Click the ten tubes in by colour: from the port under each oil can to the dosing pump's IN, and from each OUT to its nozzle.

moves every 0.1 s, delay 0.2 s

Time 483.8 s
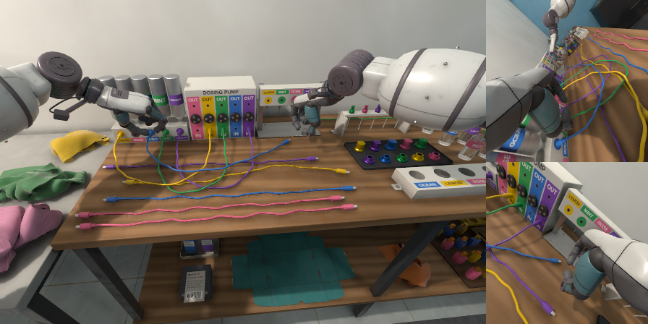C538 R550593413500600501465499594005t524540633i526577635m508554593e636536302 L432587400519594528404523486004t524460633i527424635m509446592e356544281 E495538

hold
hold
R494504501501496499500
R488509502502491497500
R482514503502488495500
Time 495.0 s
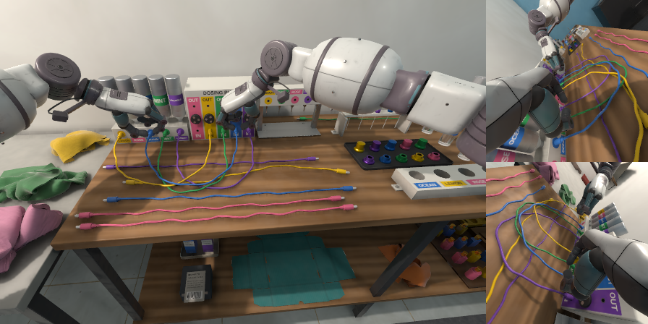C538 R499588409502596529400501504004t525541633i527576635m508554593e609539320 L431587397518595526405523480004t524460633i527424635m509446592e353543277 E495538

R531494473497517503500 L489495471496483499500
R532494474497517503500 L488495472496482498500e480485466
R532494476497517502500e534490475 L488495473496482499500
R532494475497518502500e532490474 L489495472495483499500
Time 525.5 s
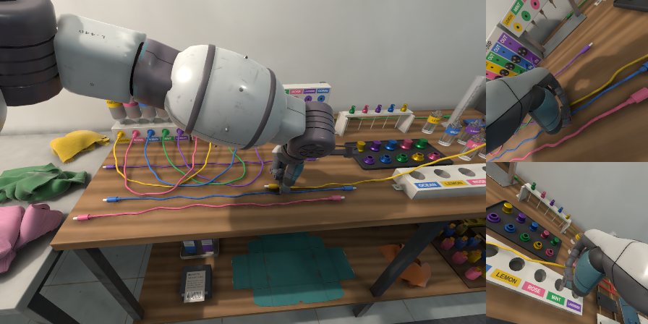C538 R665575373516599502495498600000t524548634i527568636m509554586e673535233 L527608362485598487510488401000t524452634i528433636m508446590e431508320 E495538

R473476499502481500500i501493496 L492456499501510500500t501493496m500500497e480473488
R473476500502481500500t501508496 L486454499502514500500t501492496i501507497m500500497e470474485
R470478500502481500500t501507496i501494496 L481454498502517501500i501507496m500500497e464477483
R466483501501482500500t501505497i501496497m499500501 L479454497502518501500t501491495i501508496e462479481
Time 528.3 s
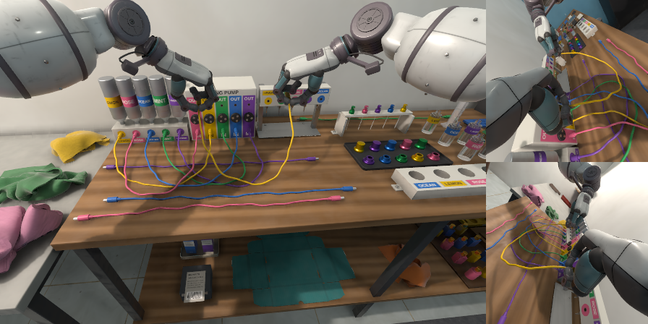C538 R532565406479595525403478503000t524548634i528568636m509554588e633534305 L470569401503597524403508479000t524452634i528433636m508446588e373527298 E495538

R498506508t501509495 L499505506502501493500
R501502503t501510495i502491495m500500499 L499502502
R501501500m500500497
Rt501511494i502490494 Lm500500499
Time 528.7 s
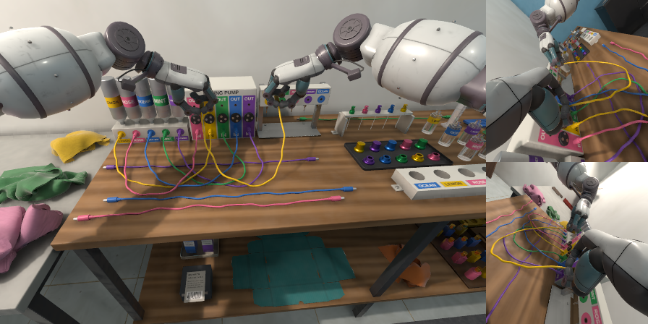C538 R527571413477594525403477499000t524548634i527568636m509554587e626537310 L470574407519595527404523485000t524452634i528433636m508446588e374538299 E495538

Rm500500497
Rt501512494i502489494m500501497
Rt502512493m500501497
Rt502513493i503488493m500501497
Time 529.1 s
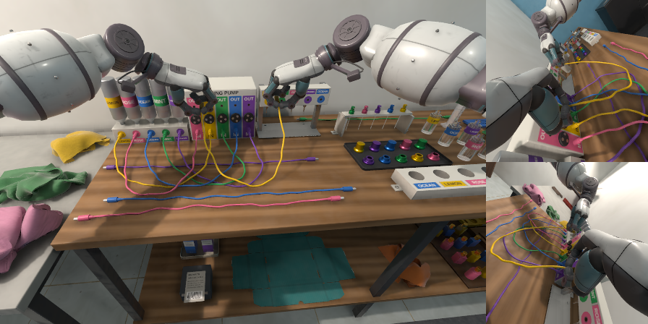C538 R528571413477594525403477499000t524549634i527568636m509554584e626537310 L470574407518594527404523485000t524452634i528433636m508446588e373538299 E495538

hold
R501499498m500500498 L500499497
R502497494500502500500t499512494i498490494 L499498493500498500500
R507496488499506500500t499512493i497490494e516492488 L495496487499494500500
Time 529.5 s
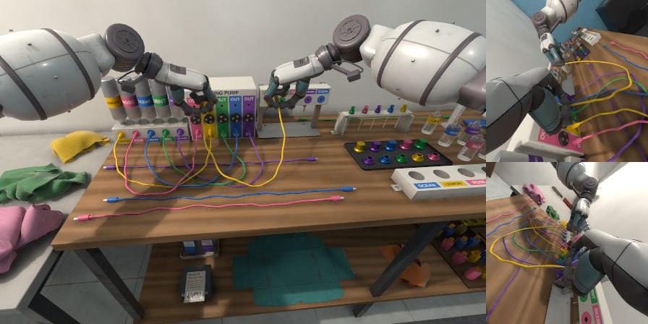C538 R528571413477594525403477499000t527549634i532567636m509555581e626537310 L470574407518594527404523485000t524452634i528433636m508446588e373538299 E495538

R513495480498511499500i498489493e526488479 L491495478498489501500e478485480
R517495474498515499500i500489494e531487473 L488495472498486501500e473479474
R519495471497517499500i501489493m500500501e532487470 L487495468497484501500
R520498471497518499500t501513493i501488493m500500502e531486468 L485498468497482501500
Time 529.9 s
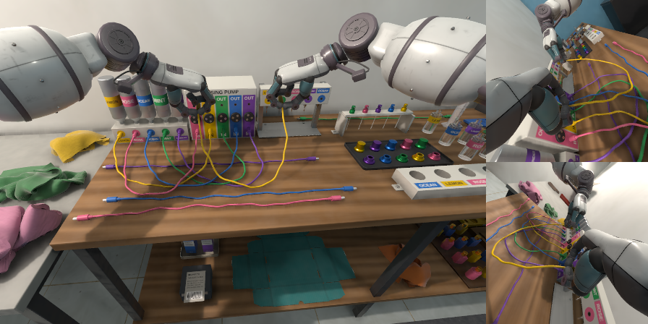C538 R532569406481595525403478511000t525549634i529567636m509555580e636533301 L467573400514595527406522474000t524452634i528433636m508446588e365532290 E495538

R520498473497518499500e527487470 L485499470497482501500m500500501
R520497473497517499500t501514492i501487492m500500502e524488471 L485498470496482500500
R520499472496517499500t500512493i499489493m500500502e522489471 L485500469496482501500
R520497473496518499500t500511494i499490494m500499503 L485497469497482501500
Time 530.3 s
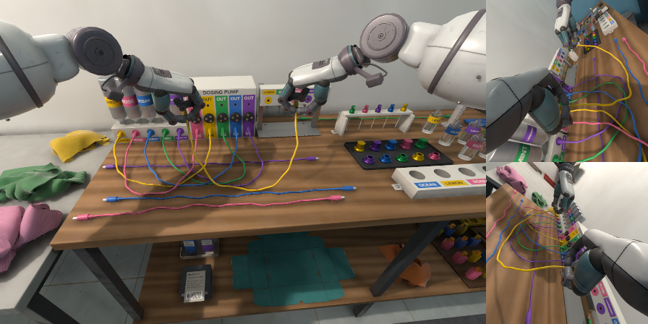C538 R540567394490596526409480537000t526549634i531567636m509555581e648526288 L460571387506596526416519450000t524452634i528433636m508446588e355523279 E495538

R520498473496518498500t500509495i499492495 L485498469496482501500
R520503472496518498500t499506496i498494496m500500503 L485503469496482501500
R520507472497518498500t500505497i499495497m500500503 L485506470496482501500
R520513472497519498500 L486512469496482501500
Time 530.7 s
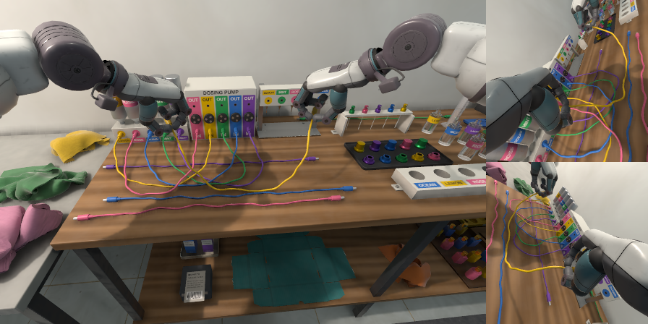C538 R548567384497597523420484557000t525549634i529567636m509554584e654525280 L454571375499597523430516431000t524452634i528433636m508446588e349520271 E495538

R519519471497518498500t501507497i501494497 L487517468496482501500e491502485
R519523471496518498500i501493497 L487521468496481501500e492503487
R519524471496518499500t501508496i501493496 L486521469496481501500e494503489
R519525470496518498500i501492496 L486523469496482502500e494506491
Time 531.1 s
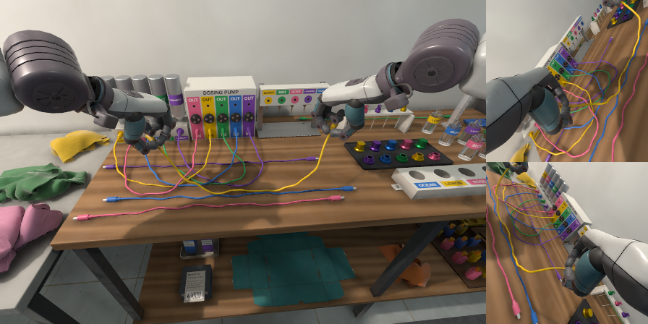C538 R558574370505598518440489579000t524548634i527568636m509554587e662527267 L447578360492598516453510412000t524452634i528433636m508446588e344522261 E495538

R519524470497518498500t502509495i502492495 L487522469496482502500e495506493
R518523471497518498500i502491495 L487521468496482502500e497504495
R519525471496518498500t502510495 L486521468496482502500e497504496
R519525472496517498500i501490495m500500499 L486522470496483502500
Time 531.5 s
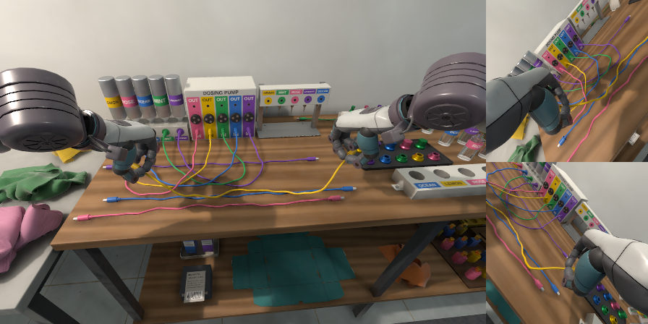C538 R567584357511599511463493593000t524549634i528568636m509554587e666531258 L441586346488599508479506402000t524452634i528433636m508446588e341524257 E495538

R517526474496516498500t501511494 L487524473496484501500
R514528480497513498500i502489494 L490528479497487501500
R509532489498507499500t502512493 L493532487498492501500
R506532496499503499500t502513493i502489493m500500499 L495532494e502511503
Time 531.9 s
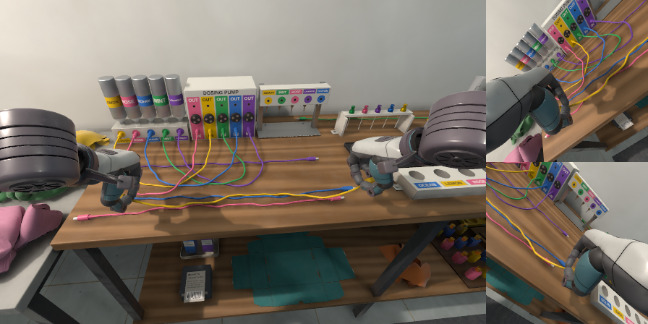C538 R574595345514599503487499599000t524549634i527567636m509554586e668534253 L435596333485599501503501400000t524452634i528433636m508446588e340528255 E495538

R504528499i503488493m500500498 L496528499e500508501
R502521500t502512494i502489494m500500497e499502502 L498521500e502506503
R501514500t501509495i501492495m500501497 L499514499
R500506501t500507496i499493496m500500499 L499507500t500496497i500503498
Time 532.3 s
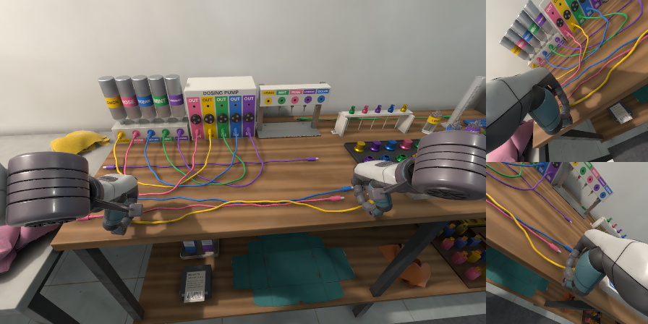C538 R577607343515599501492500600000t525549634i530567636m509554585e668536253 L433608331484599499508500400000t524452634i528433636m508446588e340532256 E495538

Rt500501497i500500497m500500504 Lt500500498i499498499m500500502
Rt500494499i499506499m500499507 Lt500505499i499492500m500500503
Rt500492500i499508500m500501508 Lt500507500i499491500
R500500500t500491501i499509501m500500506 Li499492500m500500503
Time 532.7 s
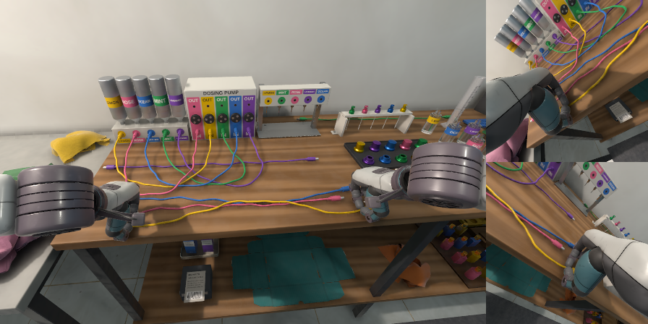C538 R577610343515599502492500600000t524548633i528568635m509554585e668537253 L433611331484599499507500400000t524453633i527432635m509446590e340533256 E495538

Ri499507501m500500503 Li499495500
Rt500498500i499506501
Li500500501
Rt500501500
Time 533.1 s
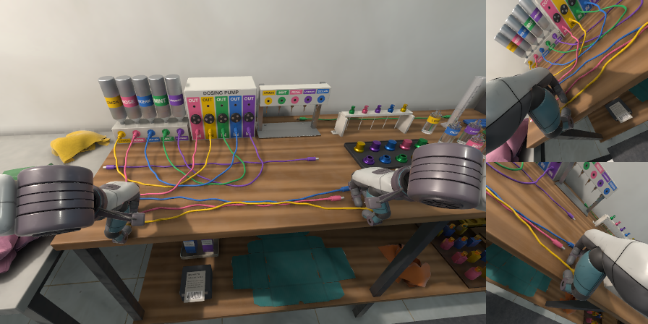C538 R577610343515599502491500600006t524539634i527577635m509554592e668537253 L433611331484599499507500400004t524459633i526423635m509446593e340533256 E495538

Ri499501501
R500498500 L501498500i500501500
R500493500i500500501 L501493500
R503486500500500501500i500498500 L497486500500500499500
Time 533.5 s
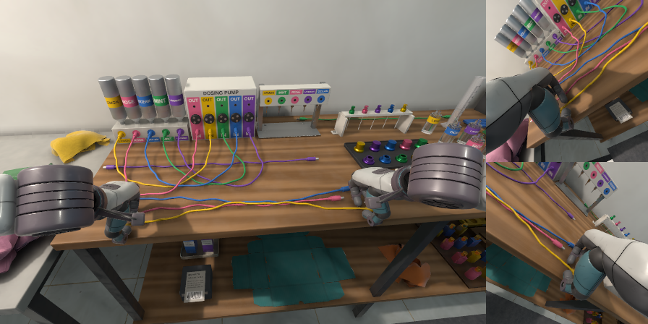C538 R577610343515599502491500600006t524540634i526579636m509554592e668537253 L433611331484599499507500400004t524460633i526423636m509446593e340533256 E495538

R509480501500500504500 L490480499500500497500
R517476501499500507500 L482476498501500494500
R523475502499500508500i500499500 L477474497501500492500
R524477502500500508500 L476476497500500492500
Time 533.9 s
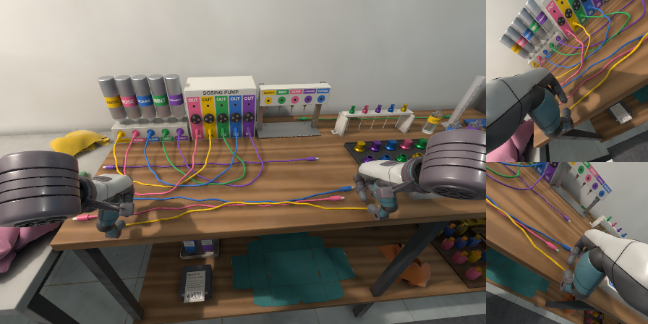C538 R581602343510599501491500600005t524540634i526577636m509554592e670536246 L429603331489599499507500400004t524460634i526424636m509446593e337532247 E495538

R521481502500500507500 L479481498500500493500
R514487502499500505500 L486488499500500495500
R506495501499501503500 L493495500
L498499501
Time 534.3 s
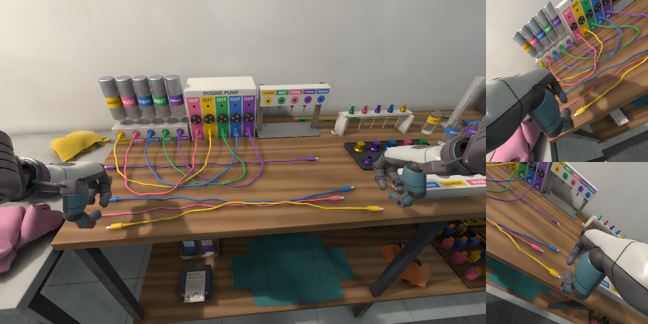C538 R589594344500600500491500600005t524540634i526577636m509554592e673537235 L421595330499600500507500400004t524460634i526424636m509446593e332532232 E495538

R500501501500500500500
R500500500
hold
hold
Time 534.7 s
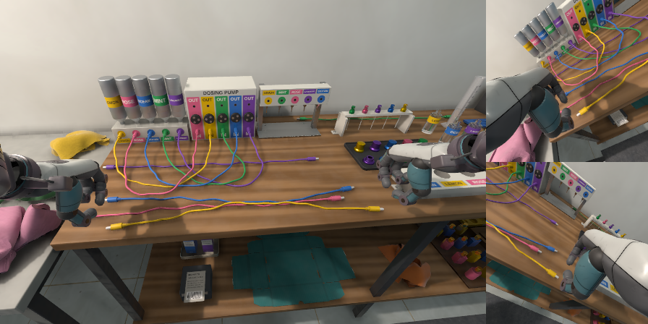C538 R589594344499600500492500600005t524540634i526577636m509554592e673537234 L421594330499600499507499400004t524460634i526424636m509446593e332532231 E495538

R494506500500502497500 L507507501501498502500
R487513500500505494500 L515514503501495505500e507495531
R480520501500507492500e492496537 L522520505501493508500
R478524502501507490500 L524522506501493509500
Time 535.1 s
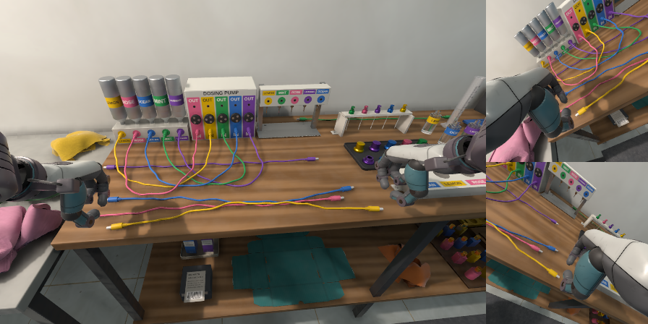C538 R587596344503600500495500600005t524540634i526577636m509554592e672536239 L424597330496600500510501401004t524460634i526424636m509446593e333531237 E495538

R481523502501506491500 L522523505502494508500
R485523499500505494500 L515523502501496506500
R492517499500503497500 L508518501500498503500
R497514499 L503514500
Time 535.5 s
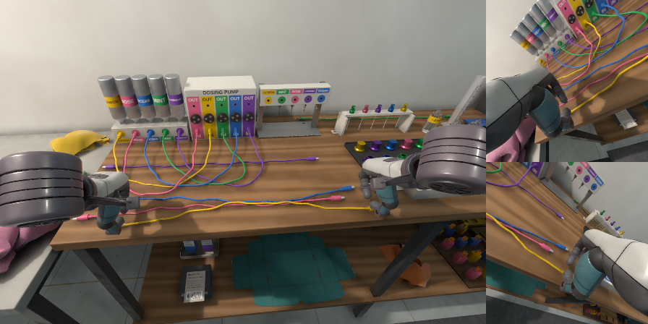C538 R579606344515599500504499600005t524540634i526577636m509554592e667535254 L431606332485599501519504402004t524460634i526424636m509446593e341531257 E495538

R500510499 L501511499
R500507499 L500507500
R500504500
R500504500 L500503500
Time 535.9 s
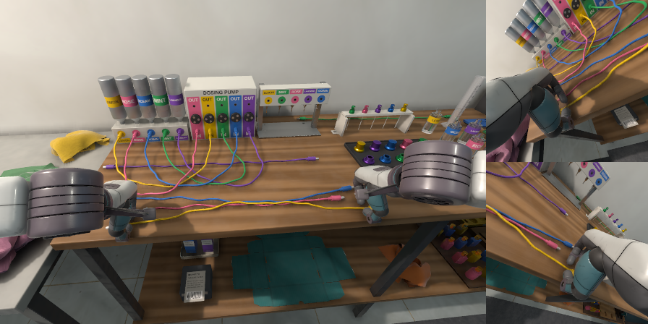C538 R579610345516599500505499600005t524540634i526577635m509554592e666536257 L432611332484599501519504402004t524460633i526424635m509446593e342534260 E495538

Li500499500
Rt500503500i500497501 Lt500497500i500503500
Rt500505500i500496501 Lt500496500i500504500
Lt500496500
Rt500504500i500496501 Lt500497500i500504501
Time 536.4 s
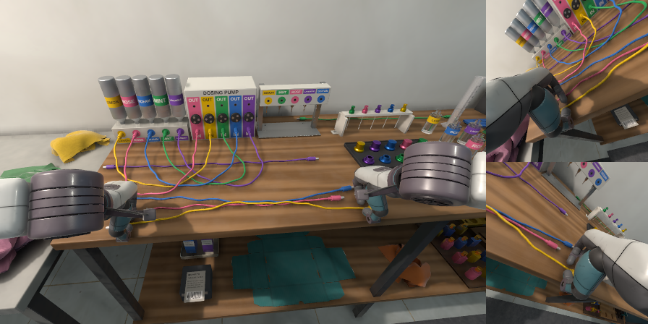C538 R579610345516599500505499600002t524542634i527574635m509554592e666537257 L432611332484599501519504402001t524458633i527426635m509446593e342534260 E495538

Rt500503500i500496501 Lt500497500i500504501
Rt500503500i500496501 Lt500497500
Rt500504500i500496501 Lt500497500i500504501
Rt500504500i500496501 Lt500496500i500504501
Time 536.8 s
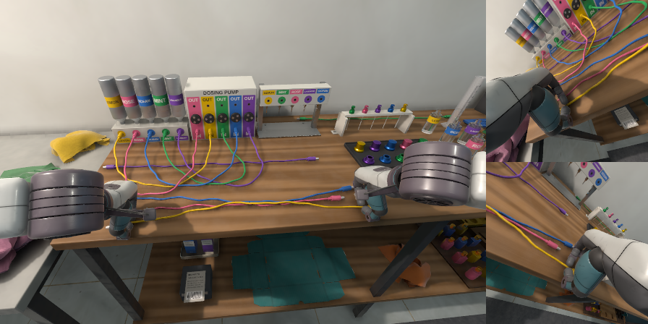C538 R579610345515599500505499600000t524546634i527570635m509554592e666536257 L432611332484599501519504402000t524454633i527430635m509446593e342534260 E495538

Rt500505500i500496501
Rt500505499i500500501 Lt500495500i500505500
Rt501506496i501495497 Lt500499499i500501500
Rt503516490i503485491m500500497 Lt502490494i502510494m500500498
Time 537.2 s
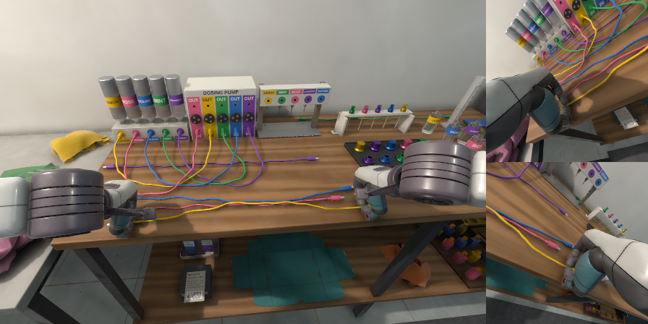C538 R578610345515599500505499600000t524548635i527569636m509554592e666536257 L432611332484599502519505402000t524452634i527432636m509446593e342534260 E495538

Rt504524484i505477485m500499496 Lt503480488i504519488m500501496
Rt505525483i505476485 L500503500500500501500t505474483i506525483
R500500499m500500496 L500499500i505523485m500500496
R500496499m500500496 L501495500i505522485m500500496
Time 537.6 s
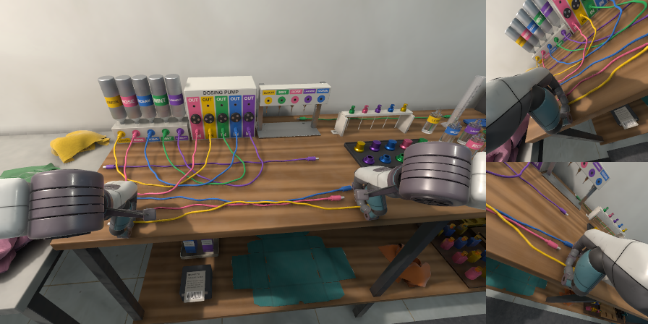C538 R579610345516599500505499600000t525552632i528565633m509554589e666536257 L432611332484599502520505402000t525449632i528434634m509447590e342534260 E495538

R498487500m500500496 L502486500m500500496
R495476500500499500500t503521487i504481488m500500496e499490502 L505475500500501500500t503479487i504519487m500500496
R493468499500496499500t502517490i503485491m500500496 L506468500499503500500t502482489i503516490m500500496
R493465499501492499500t501514492i502488493m500500496 L506466500498507500500t501486492i502513493m500500496e500482496
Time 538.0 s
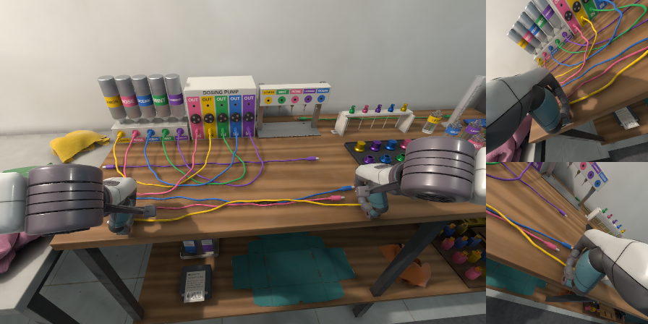C538 R577605344516599500505499600000t525551633i528565634m509554584e666535257 L433606332484599502519505402000t525450633i528435634m509447585e342532259 E495538

R494468500501488500500t501511494i502491495m500500496 L506468500498512501500t501489494i502510495m500500496
R495470501502484500500t500508496i500493497m500501497 L506469500497516501500t500487493i501512493m500500496
R496472500502482500500t499505497i499496498m500502500 L504472500497517501500t500489494i500510494m500499498
R496472500502481500500t499503498i499498499m500501503 L503473501497518501500t500487493i499512493m500498499
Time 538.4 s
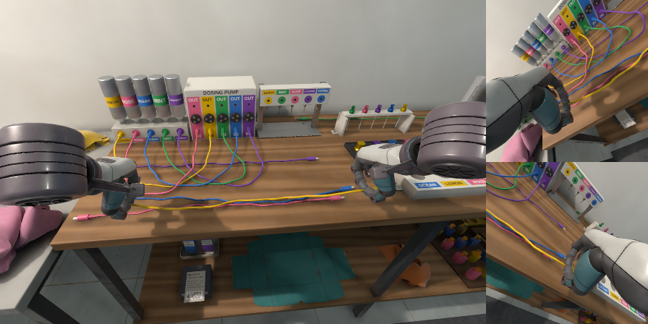C538 R575593344516599504491498600000t526551633i530566634m509554580e667532255 L436593332483599501506503400000t527450633i531435635m509446581e341526258 E495538

R496473501502480500500m500500506 L504473501496518501500t500485491i499514491m500498499e495488487
R495473502502480500500m500499506 L504473501496518501500t499487493i498511493
R494475507502481500500t500504498m500499505 L505474507497518501500t501485491i500514491
R491478514502482500500m500500504 L507477515498518501500t503482489i503517489
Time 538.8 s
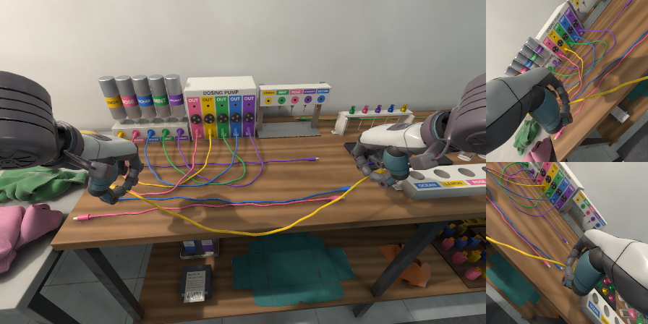C538 R573579345515598512460495591000t525550633i528567636m509555584e670532247 L438580333481598501477497403000t525449633i529434635m509444578e339521251 E495538

R487480523502481501500 L509480524498518501500t502485491i502515491
R485483530502481501500 L510483532498518502500i502515491m500500501e510490519
R483484533502481501500m500500501e490489526 L511484537499518502500t502484491e512489522
R483484534502481501500e488488528 L512484537499518501500t502485491i502514491m500500502e513490523
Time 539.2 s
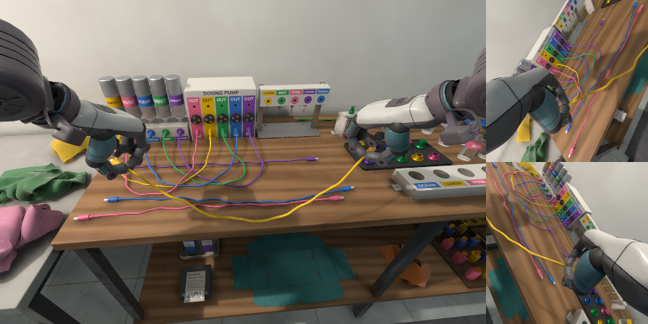C538 R568570354511598519436492577000t525550633i528567636m509554588e668529252 L441571342479598504452493413000t525449633i529435635m509444578e342518256 E495538

R482484534502481501500e487491529 L511485537500518501500t502487493i502512493m500501503e514493524
R482486535502481502500e485491531 L512486537500518501500t502490494i502510494m500501504e516495526
R479490536502481502500 L515490538501518500500t501492496i501508496m500501504e517498527
R475494537503482502500 L518495540502518499500t501494497i501506497m500500504e518501528
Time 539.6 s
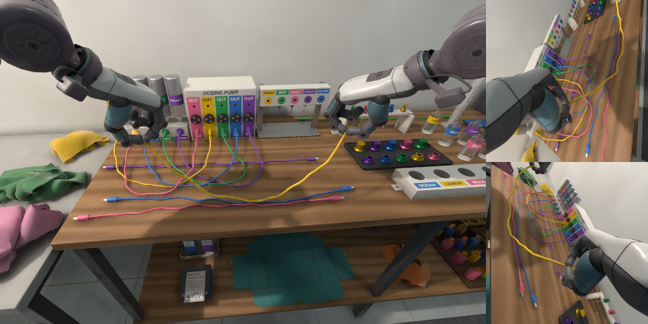C538 R560564369503597523418490556000t525550633i528567636m509554589e662525265 L446565358479597508430491429000t524449633i528434635m509445582e348514267 E495538

R471500538503482503500 L521501542503518497500m500500503e519508530
R469503539503483504500 L524506544503518495500t501493496i501507496e521513532
R467505540502483504500 L526508545504517495500t501492496m500500501e523515533
R467506540502483504500 L526509545504517495500i501508496e526518534
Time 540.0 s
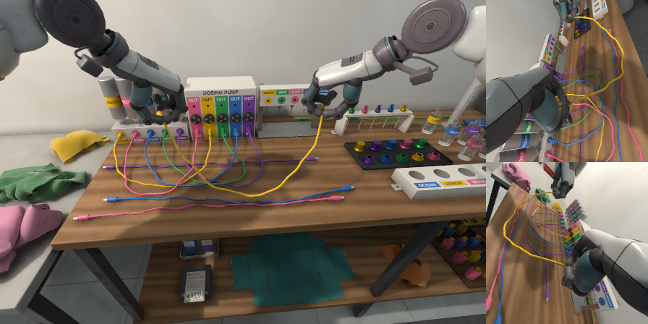C538 R547562385493596526406484532000t525550633i528568636m509554589e652523282 L456564376486598516414496450000t524450633i528434636m509445586e357516280 E495538

R467505539503483504500 L525508544504517495500t502491495i502508495e527518532
R469508538503484504500 L524510542504517494500i502509495e527523530
R474507535503487503500 L519509539505514492500t502490495e523525524
R483514529501492501500 L510516531504511489500i502510494
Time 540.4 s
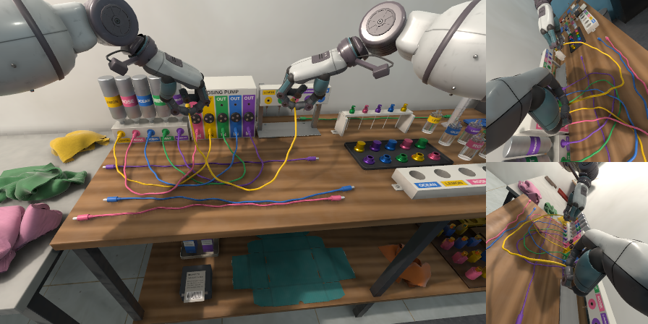C538 R533565402481595526403478507000t525550633i528568636m509554589e637528300 L467568395498597522404505473000t524450633i528434636m509445586e369524294 E495538

R490511523501496501500 L502514523504507488500t502489494
R495510514 L498512514504504490500t501489494i501511494m500500499
R499506507 L498506507503502493500t500488493i499511493
L499502502i500512493m500500498
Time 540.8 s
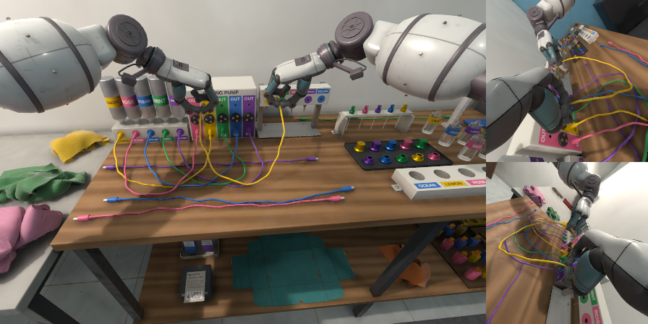C538 R527570412477594525403477499000t525550633i528568636m509554589e627533309 L471573406516595526403521485000t526449633i531435636m509445586e374537299 E495538

Lm500500497
Lt503487492i503513492m500500496
Rm500500499 Lt502487493
Li502512493m500499497
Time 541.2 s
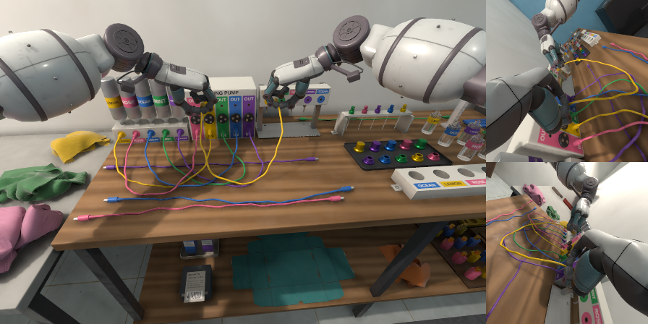C538 R527571413477594525403477499000t525550633i528568636m509554589e626534310 L470574407519594527404524486000t524450633i528434636m509445583e373539299 E495538

hold
Lm500499498
hold
Li494509494
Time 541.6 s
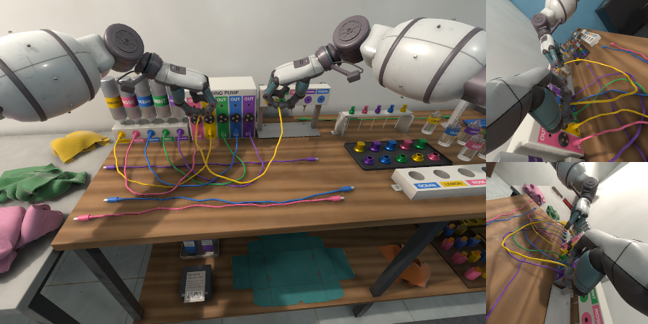C538 R527571413477594525403477499000t525550633i528568636m509554588e626534310 L470574407519594527404523486000t528450633i536436636m509444580e373539299 E495538

L500500501
R496502502499500498500 L503502503499498502500
R493505505497501495500 L506505506498496505500i497511493
R490507507496502493500 L508506509498495507500t501487493i498512492
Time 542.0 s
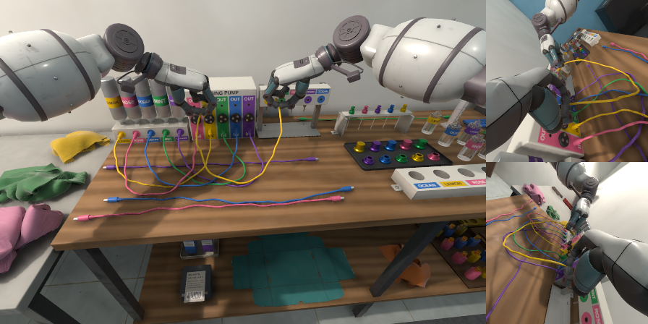C538 R527571413478594525403478499000t525550633i528568636m509554588e626533310 L471574407518595527404522485000t526449633i532435636m509444579e374539299 E495538

R491507508497503492500 L507507510498494507500t501488493
R493507509497503493500 L505507510498494507500t500487492e513486510
R496507509497502494500 L502508509498495506500t502484491i500516490e512489509
R498507509498501496500 L501506509499497504500t503481489i501519487e509493506
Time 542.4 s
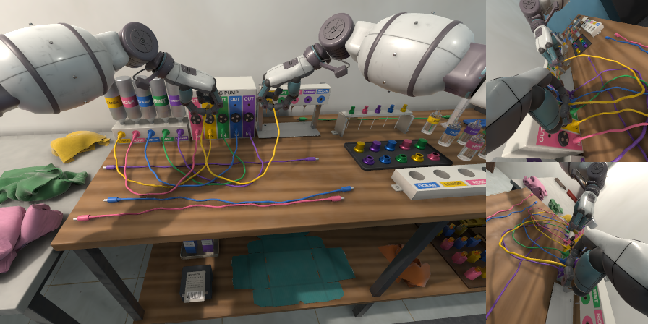C538 R524574416489597520401488503000t525550633i528568636m509554588e618530315 L473577411506597525404512476000t524449633i530434636m509444579e379533303 E495538

R499503508 L499504508t503484491i502516489m500500499
R499502507 L499502506t503488493i502513491
R500499506 L500500505
R500499505 L500499505
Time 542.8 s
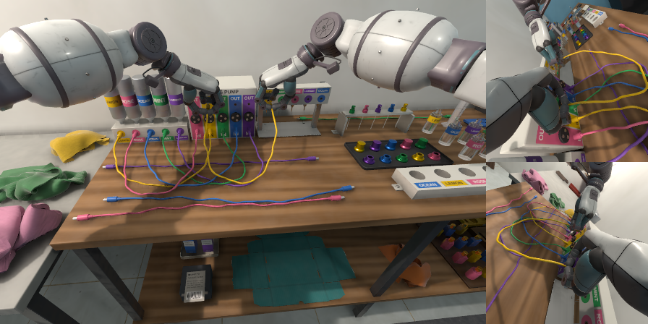C538 R523576419492598518400491504000t525550633i528568636m509554588e614529318 L473579414502597524404508474000t522449633i527433637m509444578e382531305 E495538

R499500504 L499500505
R499501504 L499500505t504485492i503516490
L498500505t504487493i503513491m500500501
R500501503 L498500505t503489495i502511493m500501503
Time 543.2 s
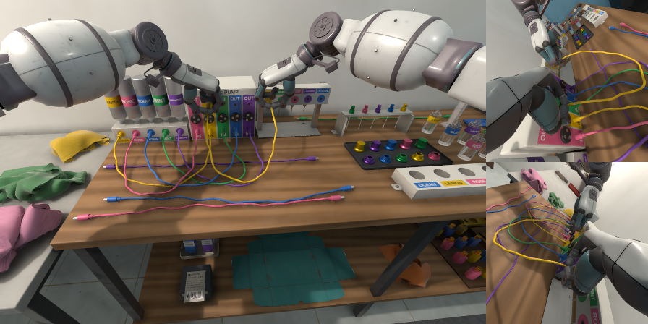C538 R523575421492598518400491504000t525550633i528568636m509554588e612530319 L473579416502597524404508474000t522450633i527434636m509444578e383532306 E495538

Lt502492497i501508495m500501504
Lt502495498i501505497m500501505
Lt502496498i501505497m500501505
Lm500500505
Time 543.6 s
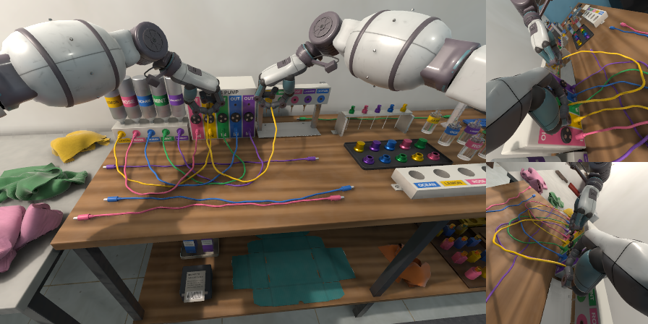C538 R523575422492598519400491504000t525550633i528568636m509554588e612530319 L473579416502597524404508474000t522450633i528433637m509445582e383532307 E495538

Rm500500501 L499501504m500500504
R500502503 L499501500m500500503
R500502505 L499501497t502494498i501506497
R500502505 L498501496t502493498
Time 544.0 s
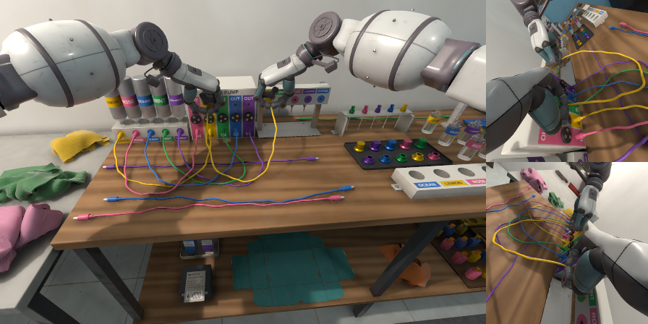C538 R523575422492598519400491504000t525550633i528568636m509554588e612530319 L473579416502597524404508474000t523451633i528434636m509446587e383532306 E495538

R500501505 L497502497i501507496
L498502500t503492497m500500499
L499501502i502508495m500500498
L500501504t503491496m500500497
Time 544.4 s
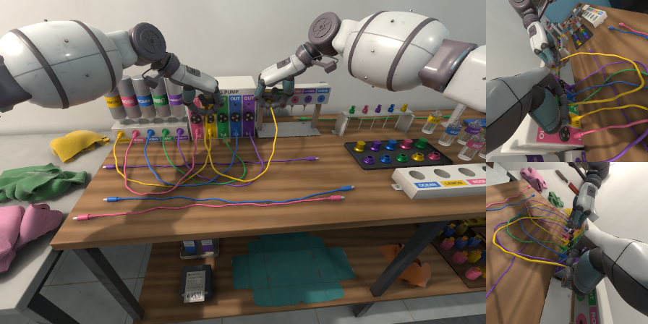C538 R523576422492598519400491504000t524549634i528568636m509554589e611530320 L472579414502597524404509474000t522451633i527433637m509446588e382532305 E495538

L500501506i502509494m500500497
L500501505t503491496i502510494m500499497
L499500504t503490495
Li502511493
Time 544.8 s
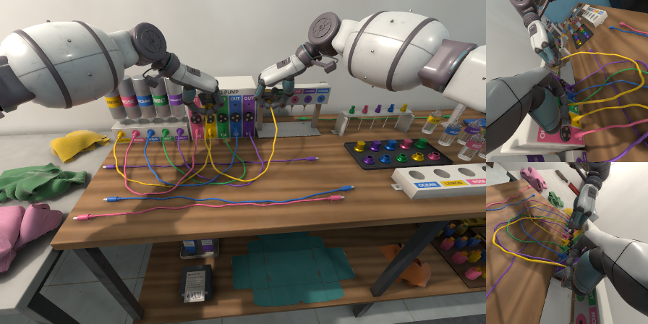C538 R523576422492598519400491504000t524549634i528568636m509554589e611530320 L472579416502597524404508474000t523450633i528433637m509446584e383533306 E495538

Lt502489495
Li500512493
Lt502488494i500512492m500500501
Li501513492
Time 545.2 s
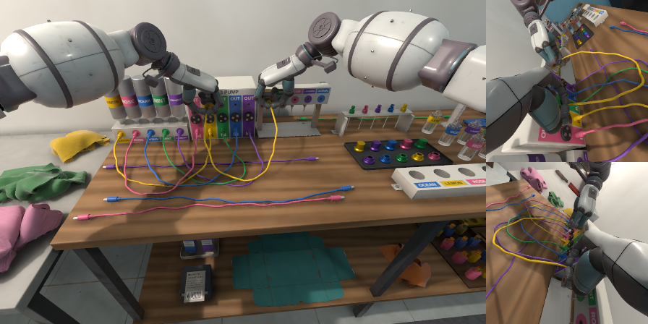C538 R523576422492598519400491504000t524549634i528568636m509554589e611530320 L472579416502597524404509474000t524450633i529433637m509445583e383533306 E495538

Lt504487493
L500501501t502487493i500514491m500500499
Lm500500497
L500501503m500500496
